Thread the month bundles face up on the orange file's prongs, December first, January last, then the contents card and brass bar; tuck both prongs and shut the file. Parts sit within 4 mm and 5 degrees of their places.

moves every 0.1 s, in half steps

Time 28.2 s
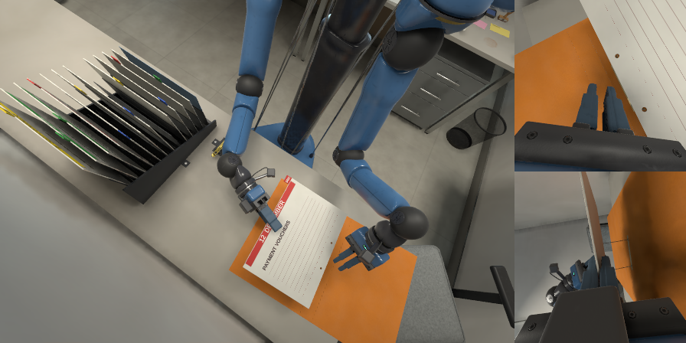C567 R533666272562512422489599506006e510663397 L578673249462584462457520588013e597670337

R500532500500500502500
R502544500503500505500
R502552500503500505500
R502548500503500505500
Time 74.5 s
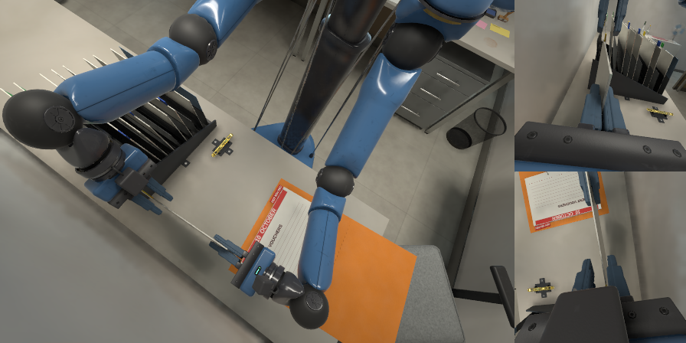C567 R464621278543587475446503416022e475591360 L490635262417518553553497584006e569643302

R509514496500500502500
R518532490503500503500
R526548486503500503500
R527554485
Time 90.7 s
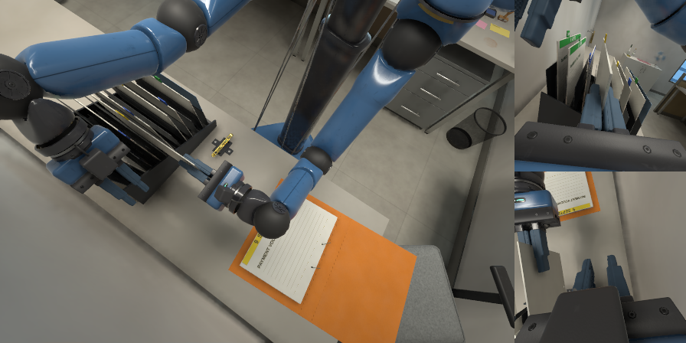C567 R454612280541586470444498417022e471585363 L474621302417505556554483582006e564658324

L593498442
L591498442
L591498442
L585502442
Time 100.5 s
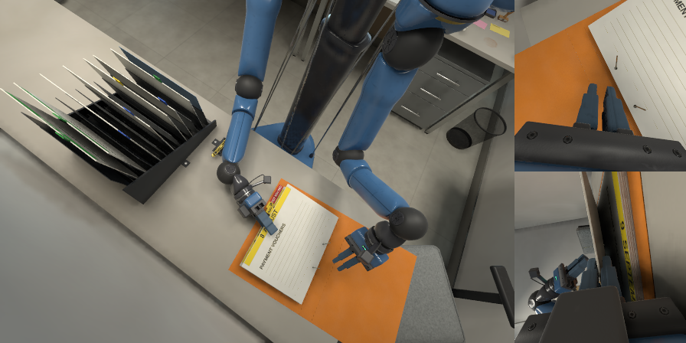C567 R532680272562514423487599508016e510662395 L578673249461584462457520588013e597670337

hold
hold
R500500502501500504500
R500504502507500515500
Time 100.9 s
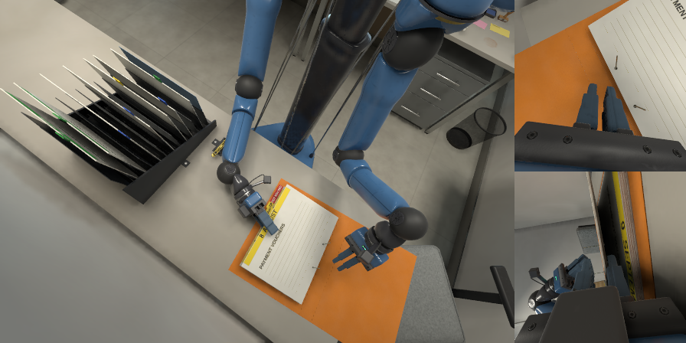C567 R532680272562515423486599508022e510662395 L578673249461584462457520588013e597670337

R497506503514500526500
R487506507515500529500
R474504514514500526500 L497498503
R444500531509500514500 L484496510501502504500
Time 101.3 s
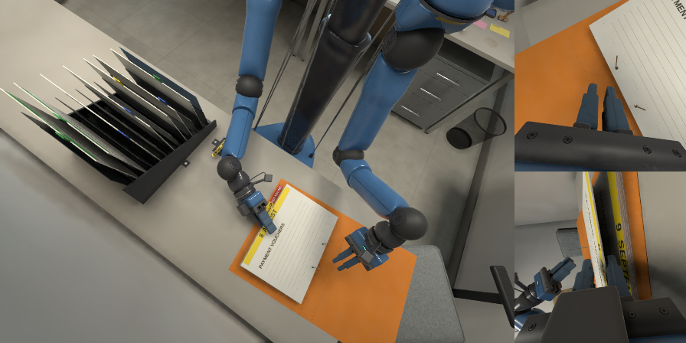C567 R529682274557535426468593519022e510662396 L578673249461584462457520588013e597670337

R420498545503500505500 L471492519502506508500
R423494540499496506500 L457488528505510511500
R439486528496490511500 L444486535505512513500
R457480516495484515500 L437486539506514515500
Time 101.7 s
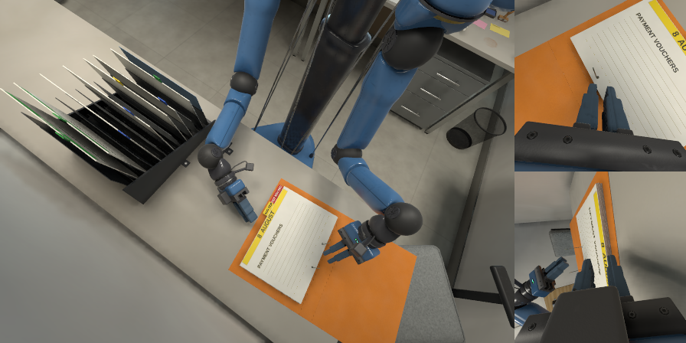C567 R514680282557539428461590518022e505664400 L568671255452582467462514591013e596670339

R471474507496480519500 L432484544506516519500
R479468499495476524500 L427480550507520521500
R484466493496476526500 L422478553507520521500
R488462491494476526500 L419478558509520522500
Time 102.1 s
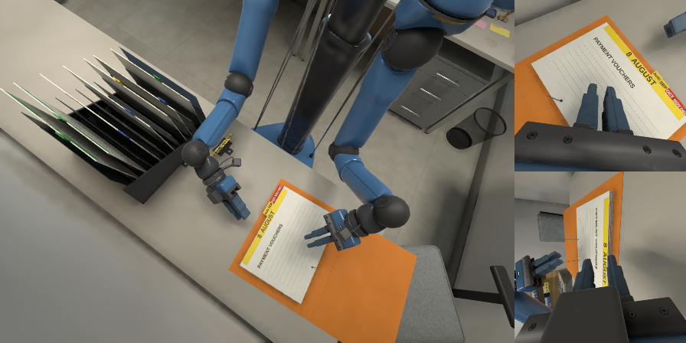C567 R508674282561547437444583507022e500659393 L553667266437575479473505596013e594671342

R489456488494474526500 L415476560510522524500
R491452486494474528500 L415474560510522524500
R490448484494474528500 L414472563510522524500
R488446484494474526500 L414472563510524524500
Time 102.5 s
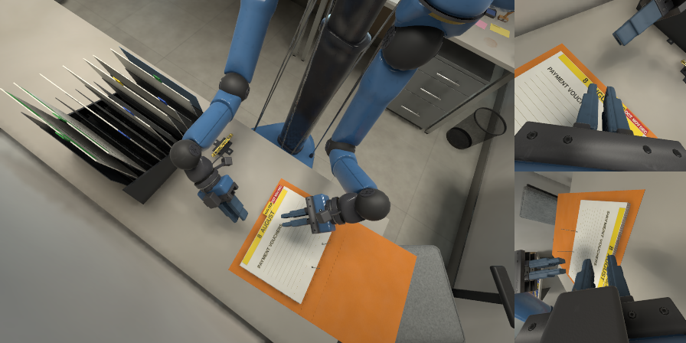C567 R506663279562557446428569491022e497651383 L534662280423564496489494599013e592672345

R486442483494474526500 L414472563510524524500
R480440484494474528500 L412470563510524524500
R475438487494474526500 L414470565510524524500
R467438489493474524500 L416470564510522524500
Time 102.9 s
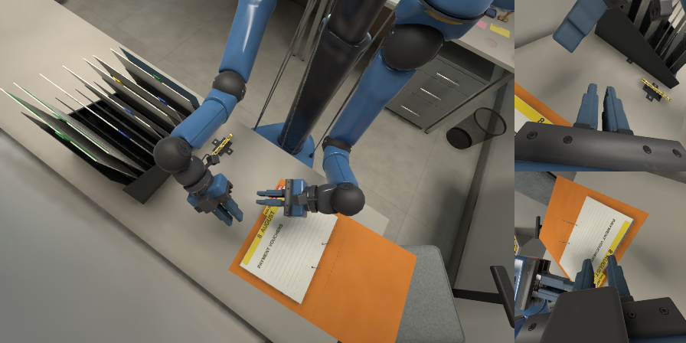C567 R501650276559567456420553473022e493638372 L515655295414549515510486599013e589672347

R461438491491472525500 L416470562510522524500
R454438494491472525500 L416470562510522524500
R444438498491472525500 L418472562510522524500
R439440502491472523500 L421472559509522522500
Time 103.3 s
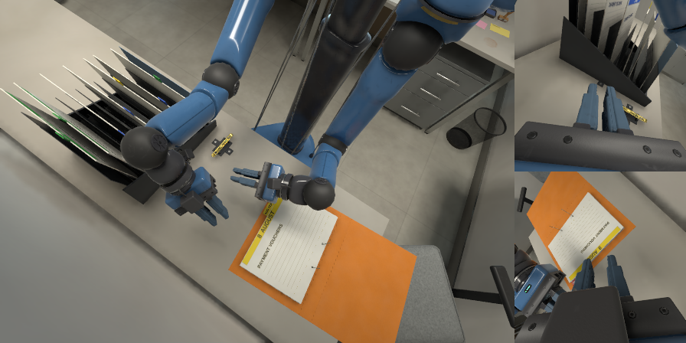C567 R491637275554576464419535452022e487623364 L497649309411531533529482594013e585672348

R437442502488470521500 L423472557509520521500
R437446504488470521500 L424474554507518521500
R436448507490472521500 L428478553506518519500
R438452506490472519500 L432480551506516517500
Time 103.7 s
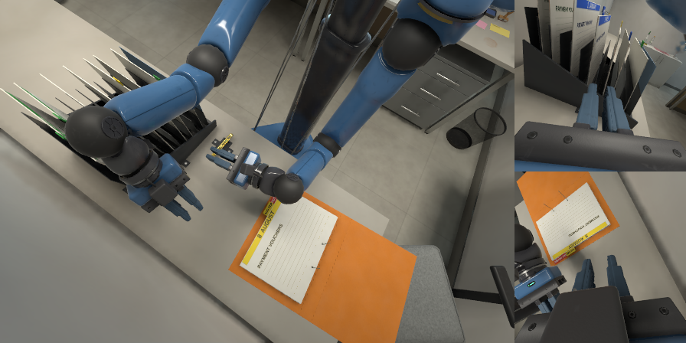C567 R477625276549581469428518433022e480607361 L481644322414516548545481587013e579671347

R440456506490474519500 L435482548506514515500
R446462506491476516500 L440486542505510513500
R452466507491480514500 L445490539504508509500
R461472507492484512500 L452496534
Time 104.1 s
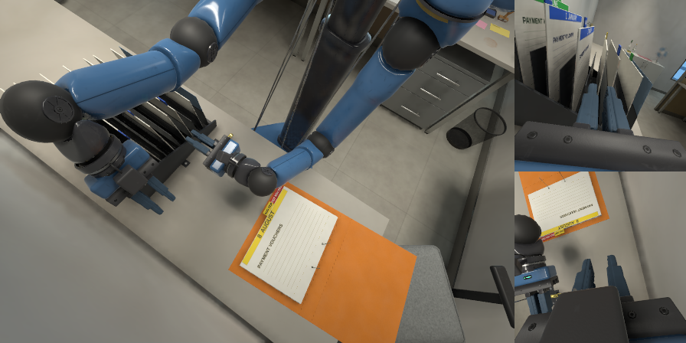C567 R465616278544585472440505420022e475592360 L468641332417506556554482582013e573669346

R470478505494486510500 L459500526500500502500
R484488502497492507500 L476500514
R496496501
L502500500
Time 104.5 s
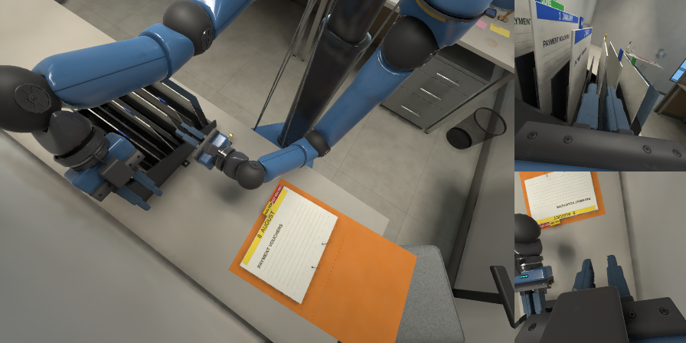C567 R461613278542587473446500416022e474586361 L462641336417505556555483582013e570668346

hold
hold
hold
L482500512
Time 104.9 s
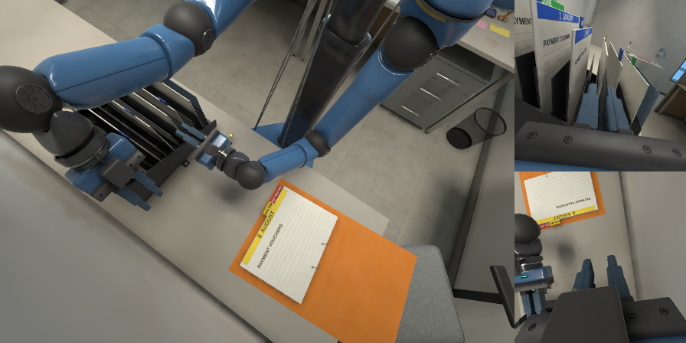C567 R461614278542587473446500416022e474586361 L462641336417505556554483582013e570668346

L463500525
L449502536
L441502540
L448502534
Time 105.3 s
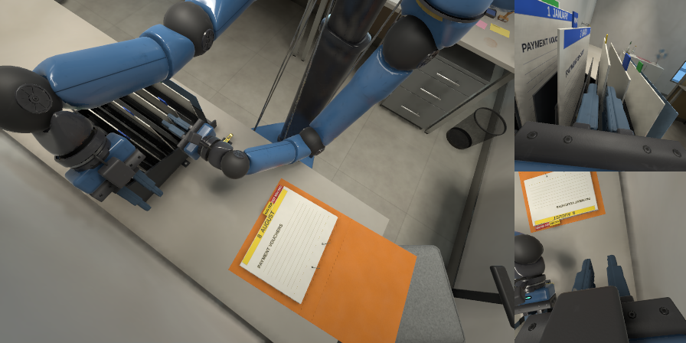C567 R461614278542587473446500416022e474586361 L450641344418505556555483582013e565667347

L461502525
L481500515
L495500505
hold
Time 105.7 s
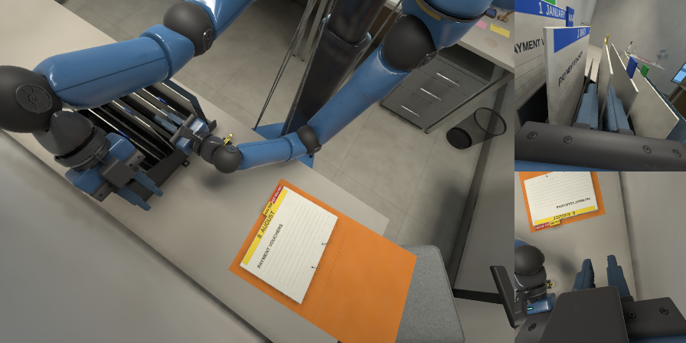C567 R461614278542587473446500416022e474586361 L446642346417505556555483582013e562666348

L502500500500500500487
hold
L500498500
hold
hold
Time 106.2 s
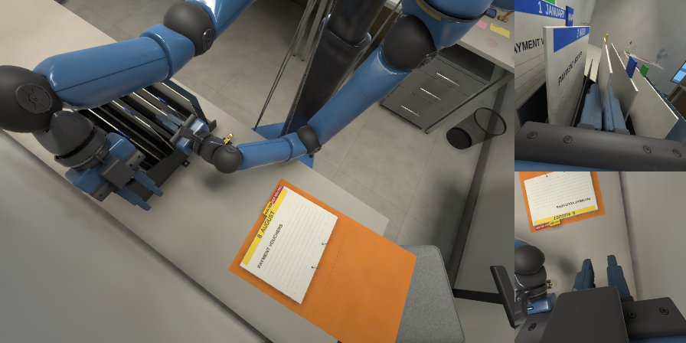C567 R461614278542587473446500416022e474586361 L447642346418505556555482582007e562666348

hold
L500496498
L500480498
L497462497
L497444495
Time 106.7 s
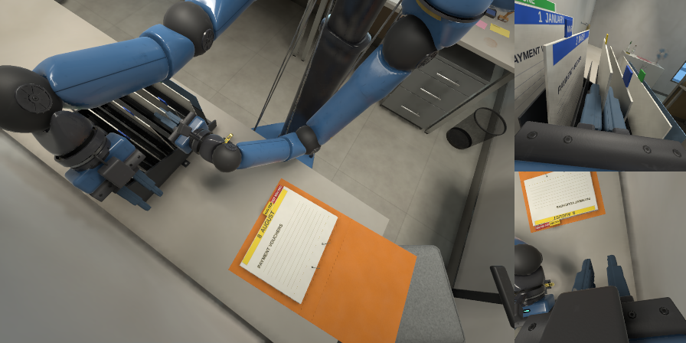C567 R461614278542587473446500416022e474586361 L446638346418506556555483582007e560665347

L499438494
L499448496
L500468500
L500482502
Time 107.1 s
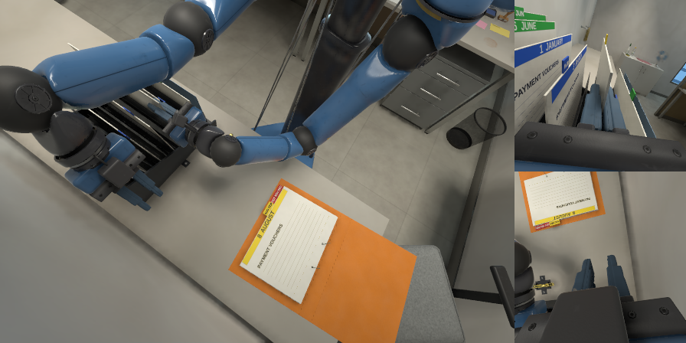C567 R461614278542587473446500416022e474586361 L446627345417506556554483582006e556663345

hold
hold
L500500500500500502500
hold
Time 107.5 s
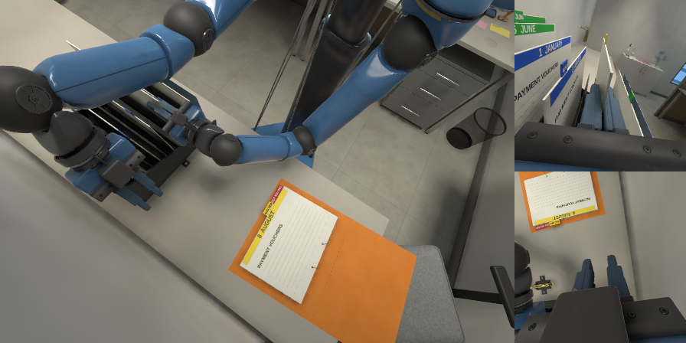C567 R461614278542587473446500416022e474586361 L446627345417505556555483582006e556662345

hold
L525498484
L552498468
L574498454
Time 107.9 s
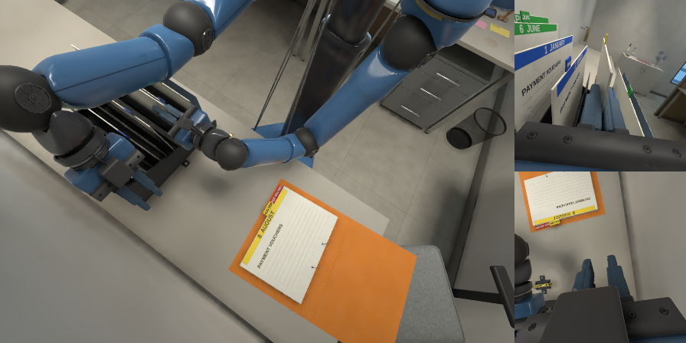C567 R461614278542587473446500416022e474586361 L451627341417505556554483582006e559664344

L586498445
L591498442
L593498442
L591498442
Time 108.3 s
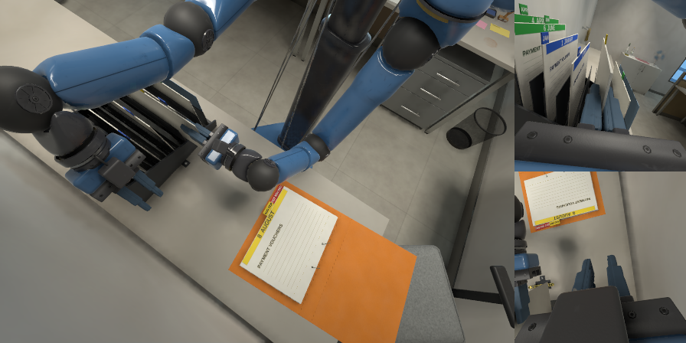C567 R461614278542587473446500416022e474586361 L471627328417505556554483582006e569667341

L589498443
L591498442
L591498442
L591498442
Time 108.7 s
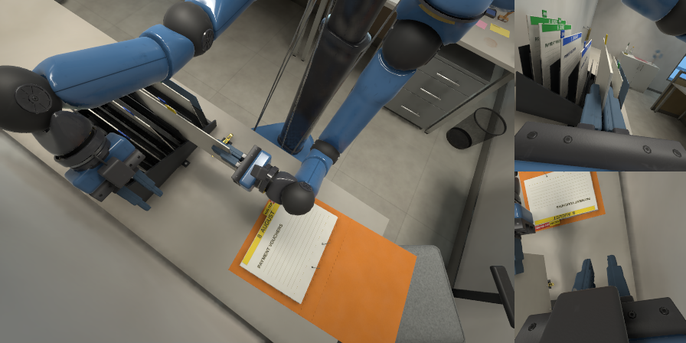C567 R461614278542587473446500416022e474586361 L490627315417505556554483582006e577668337

L591498442
L591498440
L587500439
L559508433498500498500
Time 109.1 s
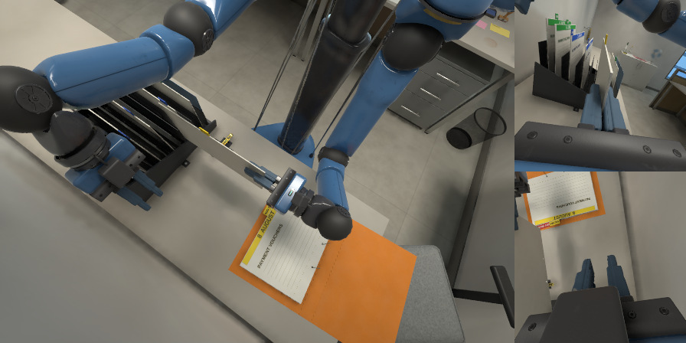C567 R461614278542587473446500416022e474586361 L510627302417505556554483582006e583667332

L524516425493500497500
L489522418489500498500
L468524413487500497500
R500506502 L452526415487498497500
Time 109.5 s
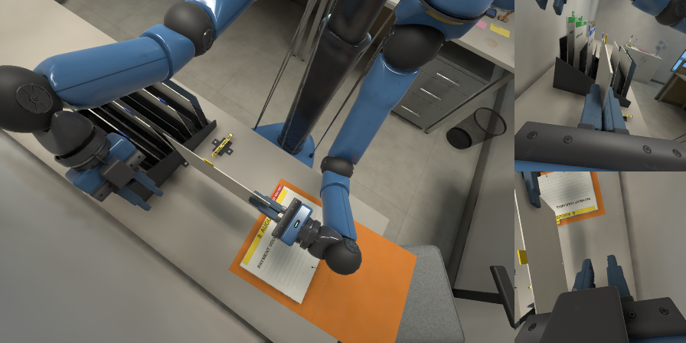C567 R461614278542587473446500416022e474586361 L510631284418511556555488583006e581660319

R503510503502500500500 L442524417487498497500
R505516505 L435520423487498497500
R505518505502498498500 L435512431487498499500
R505526503 L442502446492498502500
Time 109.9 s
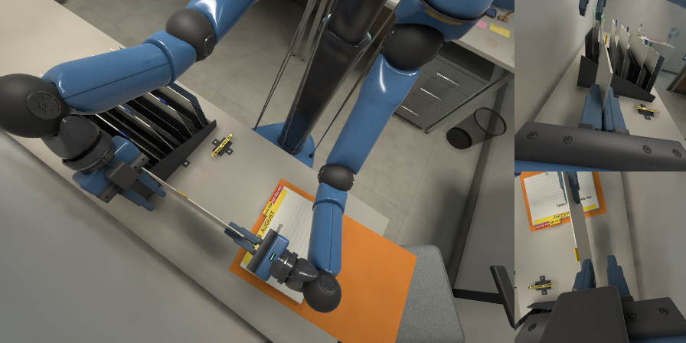C567 R462617279543587474446502416022e474589361 L496636267418518554554495584006e573649307

R504528501502500500500 L454494459495498503500
R504518501 L472492478
hold
hold
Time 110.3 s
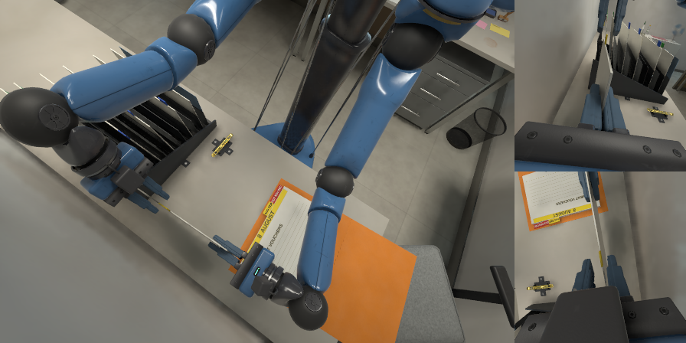C567 R462621279543587475446503416022e474592361 L489635262417518553554497584006e569643302

hold
R507512496500500502500
R516530488503498503500
R523546484
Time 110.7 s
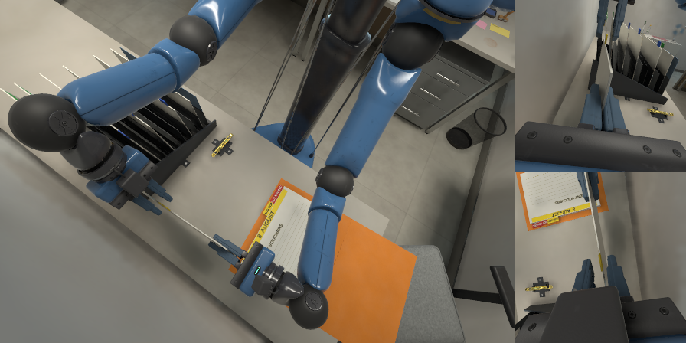C567 R464624278542588476447503416022e476592360 L490635262417518553553497584006e569643302

R527552485
R524548488
R517532492
R508514498
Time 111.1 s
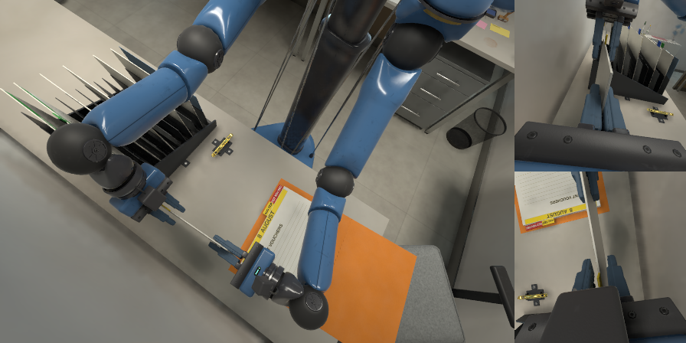C567 R469634275542588477447503415022e479596359 L490635262417518553553497584006e569643302

hold
R500498500
R500498500500500500478
hold
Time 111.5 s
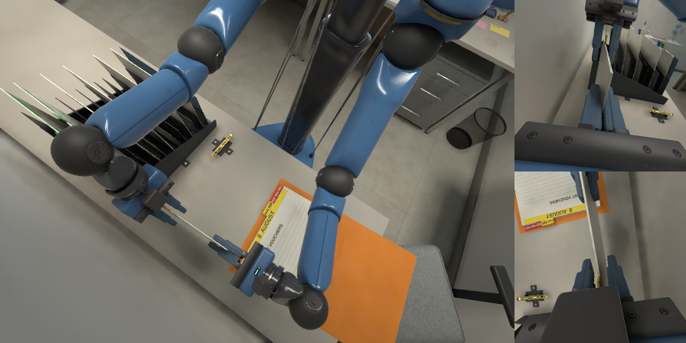C567 R469635275542588477447503415022e479597359 L490635262417518553553497584006e569643302

hold
hold
hold
hold
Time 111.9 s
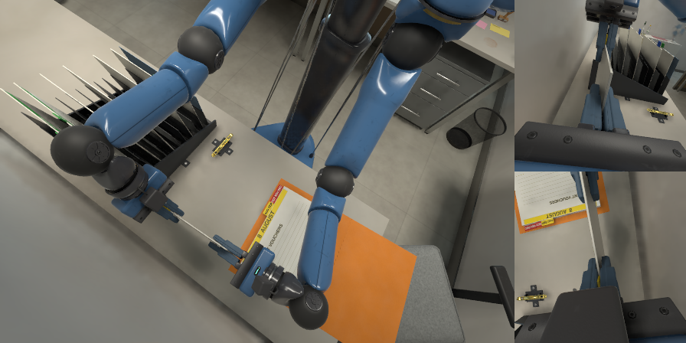C567 R469635275542588477447503415007e479597359 L490635262417518553553497585006e569643302

L500500502500500500514
hold
hold
hold
hold
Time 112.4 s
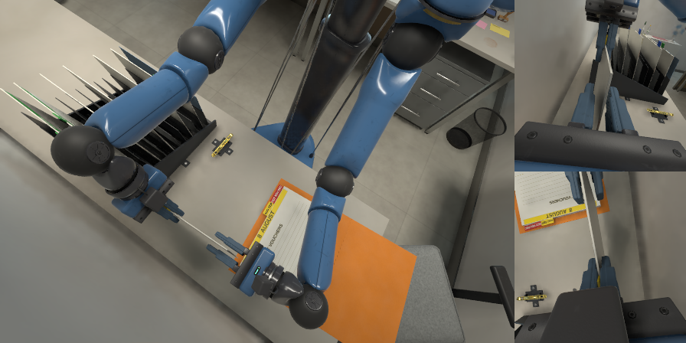C567 R469635275542588477447503415006e479597359 L490635262417518553553497585020e569643302

hold
L503498497
L518494490
R500494502 L536490479
R500486502 L558488466
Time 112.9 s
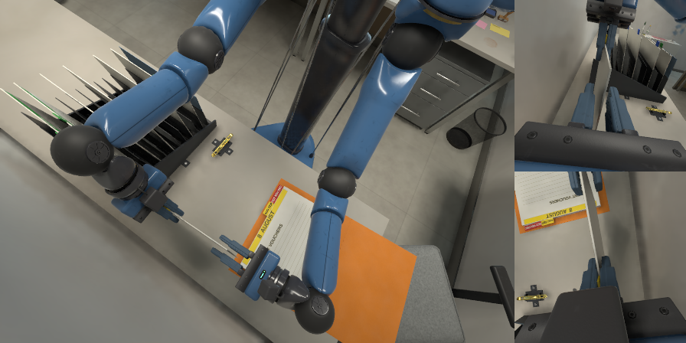C567 R469634275542588477447503415006e479597359 L493634259417518553553497585020e571642301

R502480502500502500500 L571486459
R511482504503508495500 L570490464497498497500
R524492505506516488500 L562498474496494493500
R536500506509522484500 L555506481498488490500
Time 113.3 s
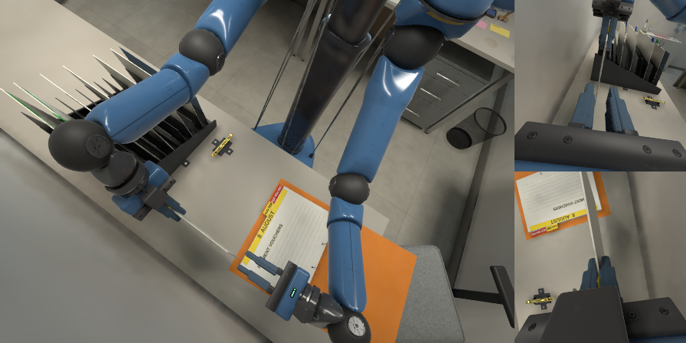C567 R471631275544587476442507419006e479599359 L508633251416521551551497586020e577640296

R545504508510524479500 L553514488497486488497
R552508511509526477500 L548520493495484487500
R556512510511528477500 L544522496494482485500
R560516509511528477500 L543526500496482484500
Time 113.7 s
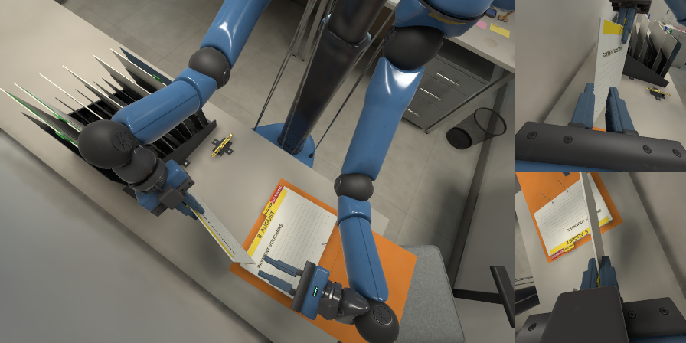C567 R482633277552581472429523434006e483613362 L519637249413531539540496592020e584645300

R560518509511526477500 L542528505496482484500
R558520509511526475500 L542530505494480485496
R555518508510526473500 L540530505494480483500
R555520508510524473500 L541532507494480483500
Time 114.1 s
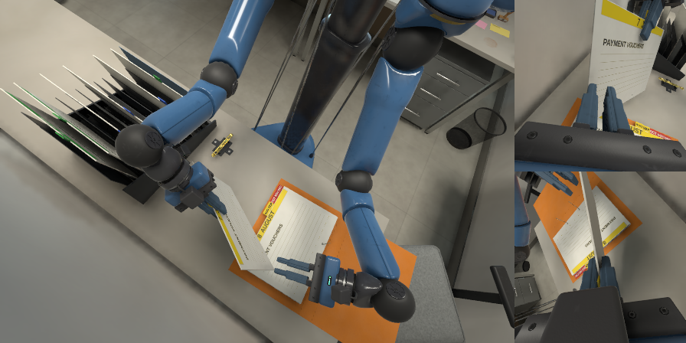C567 R495638278560573467423541452006e488626366 L528644249413543524525495597013e588652307

R551520509510524473500 L541532507494478483500
R547520510510526473500 L545534506496478482500
R541520509508524472500 L545534506496478482500
R537522508508524472500 L545532506494480483500
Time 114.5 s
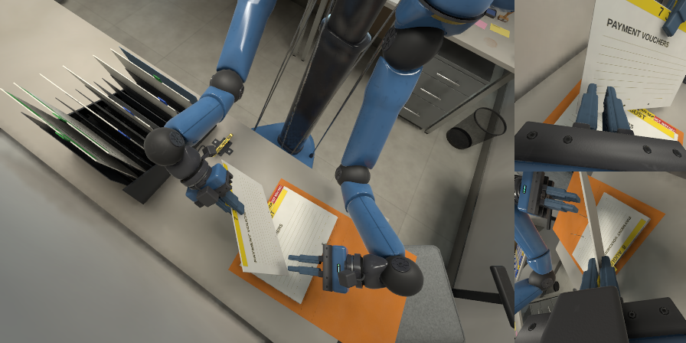C567 R505643280567562459426560469006e492638372 L537651250417555508508497600013e592659315

R534522506508524472500 L546532504494480483500
R532522507506524472500 L548532503494478483500
R530524507504524472500 L550532505494478483500
R530526505503524470500 L550530505496480481500
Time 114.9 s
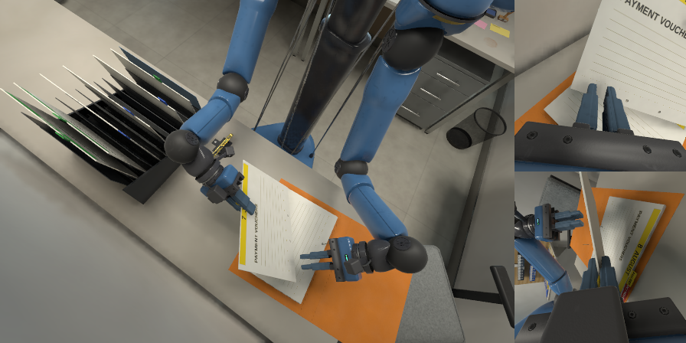C567 R513648281570549448436576486006e497649381 L548658251425565492491502600013e595664323

R528524504503524470500 L552528502496480481500
R525524502503524470500 L553528500496480482500
R525524500504524472500 L553528500496480482500
R527524500505524470500 L551526499496480481500
